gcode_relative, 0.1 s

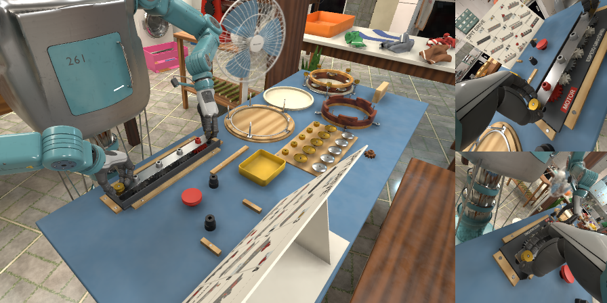R 341 -123 54, 0 0 -100, -27 96 0, 27, tips 16 26 124, 23 68 125, 7 68 125. L 343 217 54, -1 0 -100, -90 43 1, 27, tips 15 -26 124, 24 -67 125, 7 -68 125. Base. Camera 883 -347 560, -50 62 -60, 77 63 1

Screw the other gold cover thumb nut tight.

T1 G91 G1 X0.1 Y0.4 Z0.3 A0.0 B0.0 C9.2 S27.6
T2 G91 G1 X0.1 Y0.4 Z0.1 A-0.1 B-0.2 C9.4 S26.8
